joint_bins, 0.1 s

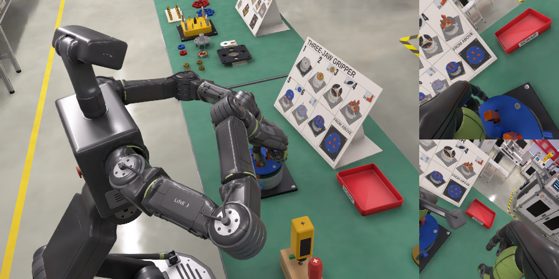R joints 109 70 -83 135 -104 96 -103, 390 -267 238, -1 1 -100, 96 -26 -1, 14, tips 15 26 124, 15 68 126, 6 43 74, -10 40 66, -22 39 60. L joints 76 0 -76 86 47 -95 72, 481 -104 94, -16 1 -99, -98 9 16, 47, tips 16 -4 125, 15 -89 125, 6 -44 64, -10 -41 57, -21 -40 52. Torso joints 362. Base. Camera -41 -980 1003, 27 73 -63, 89 -44 -12

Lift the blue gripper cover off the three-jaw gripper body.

128 128 128 128 128 128 128 39 128 128 128 128 128 128 128 128 128 128 128 128 128 128 128 128 128 128 128 128 128 128 85 128 128 128 128 128 128 128 128 128 128 128 128 128 128 128 128 128 128 128
